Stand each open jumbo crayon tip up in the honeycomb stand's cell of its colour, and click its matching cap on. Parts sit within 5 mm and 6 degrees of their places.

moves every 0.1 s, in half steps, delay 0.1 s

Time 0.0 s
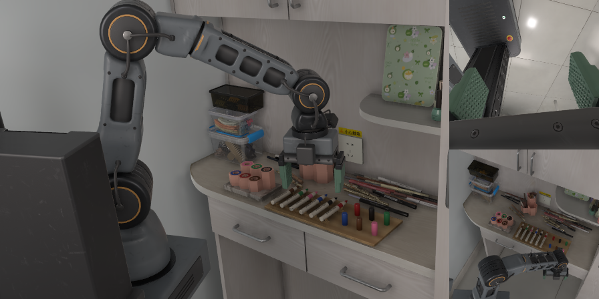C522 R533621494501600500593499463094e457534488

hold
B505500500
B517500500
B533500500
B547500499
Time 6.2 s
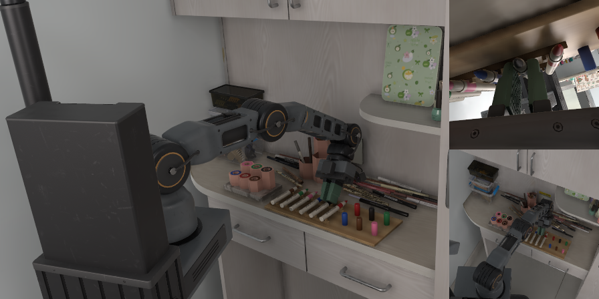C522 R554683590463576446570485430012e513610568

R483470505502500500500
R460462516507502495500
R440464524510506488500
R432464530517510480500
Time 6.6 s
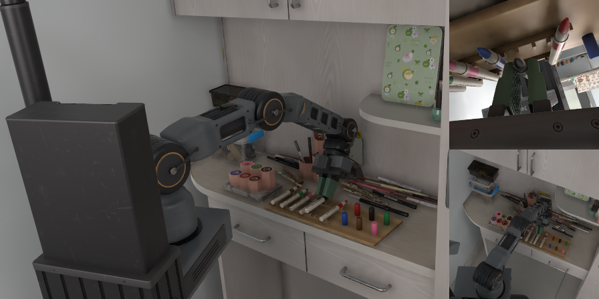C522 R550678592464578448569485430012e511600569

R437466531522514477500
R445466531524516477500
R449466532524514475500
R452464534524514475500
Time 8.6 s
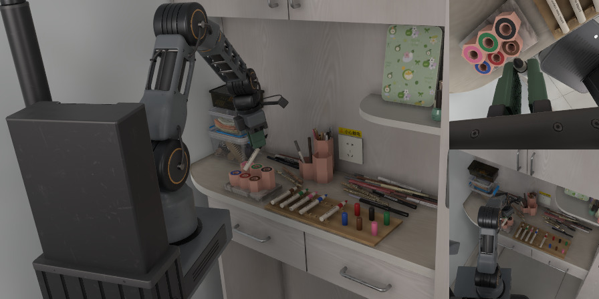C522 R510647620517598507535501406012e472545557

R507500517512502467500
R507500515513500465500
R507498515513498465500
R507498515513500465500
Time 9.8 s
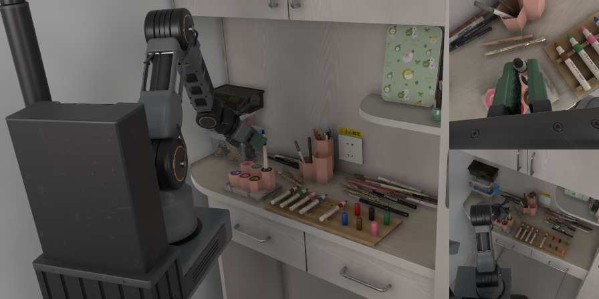C522 R513650628571565527535501406012e465549565

R500554500
R500558500
R502550500
R500530500
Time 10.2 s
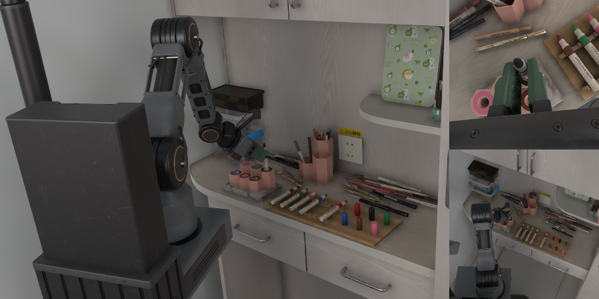C522 R513661628571565527535501406012e466555572

hold
hold
hold
R500500500500500500511
hold
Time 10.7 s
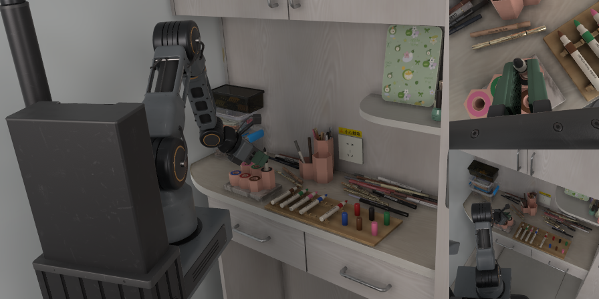C522 R513663628571565527535501406012e467557574

hold
hold
hold
hold
hold
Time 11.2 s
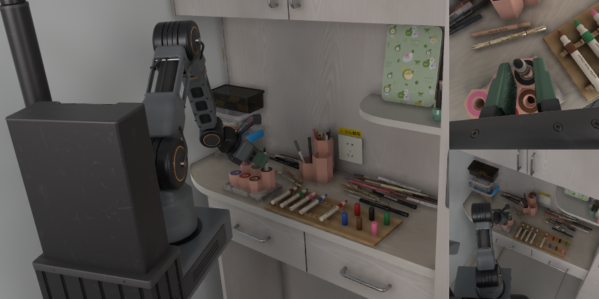C522 R513663628571565527535501406023e467557574

hold
R482488491
R466476480498502502500
R465474466492504512500
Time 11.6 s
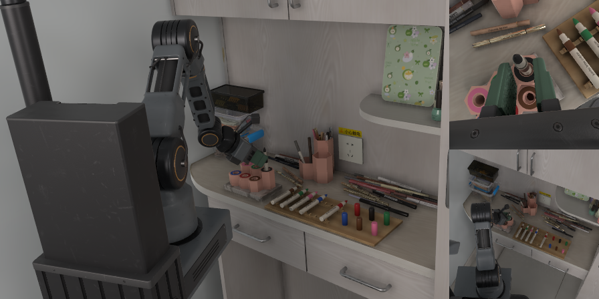C522 R511662627571565527535501406023e466557574

R479480457488508521500
R500492457485510527500
R515502462482510532500
R522510469482508534500
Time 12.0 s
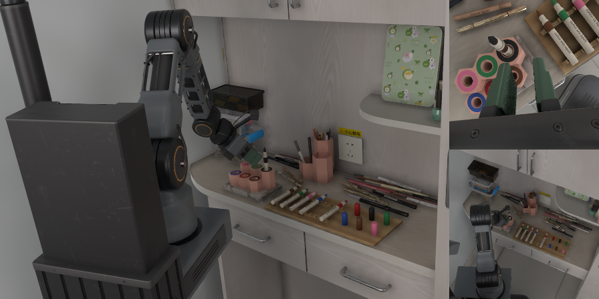C522 R507659619561577517530497405023e464550566

R521510473485506536500
R520510476487504535500
R520510478486502533500
R522512479486498533500
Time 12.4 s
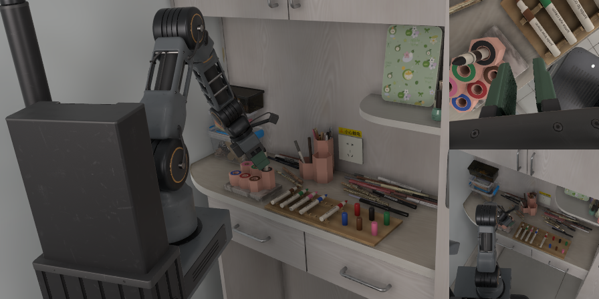C522 R512660613541591506527494404023e470548563

R522512479487496535500
R520512480489494535500
R521510482489490535500
R521512484489486535500
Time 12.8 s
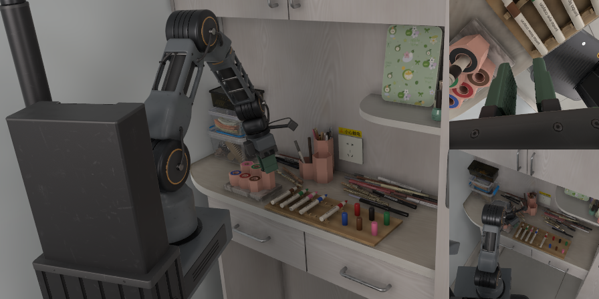C522 R517663609515599497533492406023e480551562

R521512484489484535500
R519512484488484533500
R520510486488482531500
R520512488488478531500
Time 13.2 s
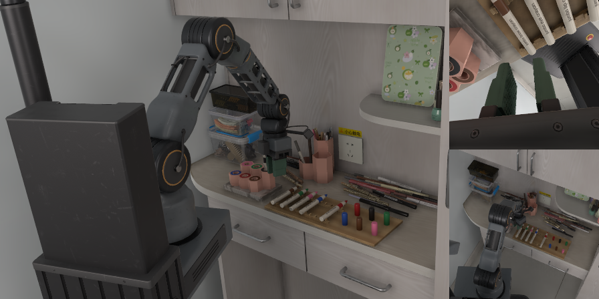C522 R521665606494599490544494410023e486556563

R520512490487478529500
R520514490487478529500
R523514491487478527500
R528520497487476525500
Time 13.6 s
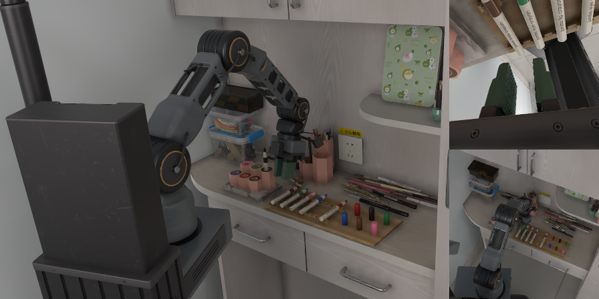C522 R526668604476595479559497419023e494564566

R533524502486476523500
R532528506487482519500
R529528511492490512500
R516518509497496505500
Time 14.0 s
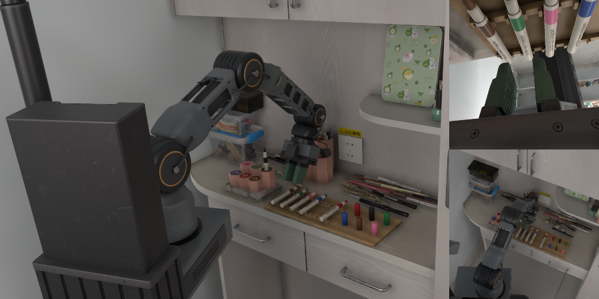C522 R532673604466588466570500429023e501578570

hold
R500500500
hold
R502504502
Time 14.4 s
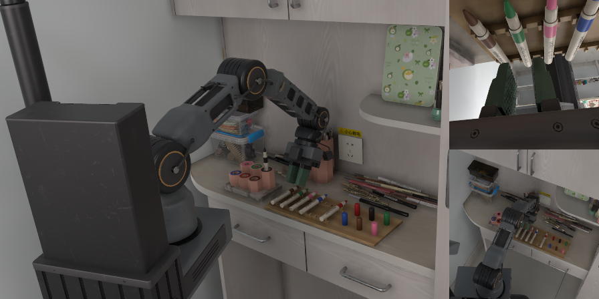C522 R533674605465587465571500429023e503583572

R510518510
R515534515
R513544514
R505540507
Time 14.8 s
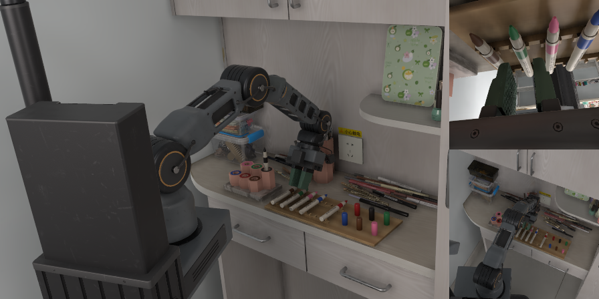C522 R536679607465587465571500429023e504588573

R502524502
hold
R500500500
R500500500500498500477
hold
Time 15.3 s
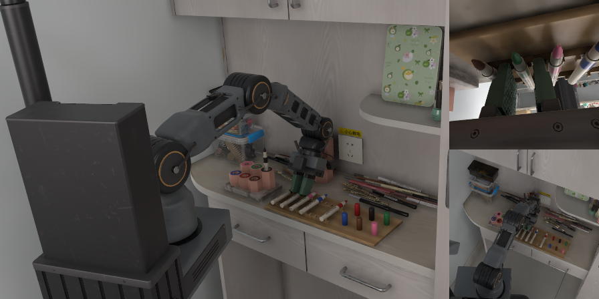C522 R536683608465587465571500429023e505594574

R500500500500500500500
hold
hold
hold
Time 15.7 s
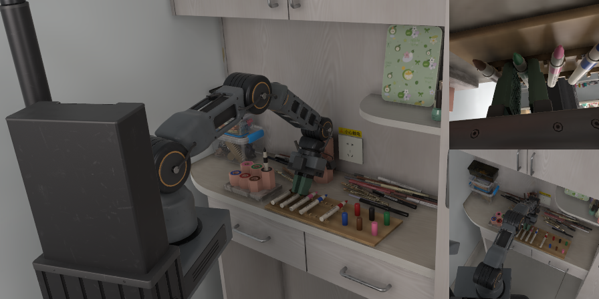C522 R536683608465587465571500430012e505594574

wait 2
R495478497
R491456494502502498500
R477438496506506491500
R463436499509512484500
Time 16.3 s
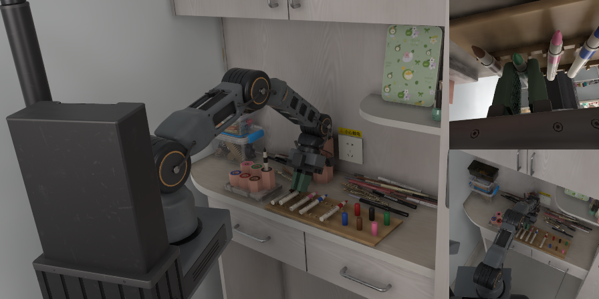C522 R535679607466587466571500429012e504589573

R456440505512516479500
R457452511513520475500
R461462518515520475500
R462466522515520475500
